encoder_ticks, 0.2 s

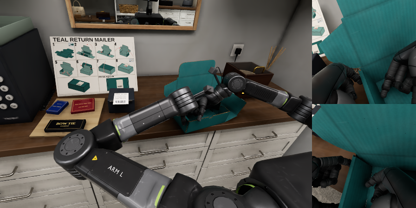R joints 85 27 -71 97 93 -64 79, 460 71 54, -53 65 -54, 82 24 -52, 61, tips 15 -7 125, 13 95 126, 7 44 75, -10 41 66, -22 39 59. L joints 83 49 -66 130 49 -85 90, 477 121 57, 15 -32 -94, -98 -17 -10, 51, tips 12 -2 124, 13 -92 125, 6 -43 74, -10 -40 66, -21 -39 59. Torso joints 215. Base. Camera -15 356 485, 79 -21 -58, -22 -97 6
3016,2355,1235,3149,3112,1320,2951,61,15,-7,125,13,95,126,7,44,75,-10,41,66,-22,39,59,2990,2611,1294,3527,2608,1083,3076,51,12,-2,124,13,-92,125,6,-43,74,-10,-40,66,-21,-39,59,215,0,0,2048

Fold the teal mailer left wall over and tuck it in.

3013,2333,1230,3144,3104,1329,2978,62,15,-7,124,16,97,126,7,44,75,-10,41,66,-21,39,60,2991,2604,1293,3525,2607,1084,3076,51,15,-2,124,16,-92,125,6,-44,75,-10,-40,66,-21,-39,59,215,0,0,2048
